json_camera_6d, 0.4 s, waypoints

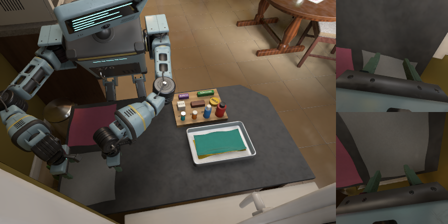R -426 248 848, 0 59 81, 15 80 -58, 64. L -217 221 862, 2 59 81, 16 80 -58, 64. Base. Camera 925, -1 -58 -81
{"right": {"position": [-0.426, 0.248, 0.848], "rotation": [0.988, -0.127, 0.087, 0.154, 0.801, -0.579], "gripper": 0.064}, "left": {"position": [-0.217, 0.221, 0.862], "rotation": [0.987, -0.139, 0.076, 0.158, 0.798, -0.582], "gripper": 0.064}, "base": [0.000, 0.000, 0.000]}

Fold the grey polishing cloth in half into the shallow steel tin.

{"right": {"position": [-0.426, 0.249, 0.847], "rotation": [0.988, -0.127, 0.087, 0.154, 0.801, -0.579], "gripper": 0.064}, "left": {"position": [-0.217, 0.221, 0.862], "rotation": [0.987, -0.139, 0.077, 0.158, 0.796, -0.584], "gripper": 0.064}, "base": [0.001, -0.017, 0.000]}
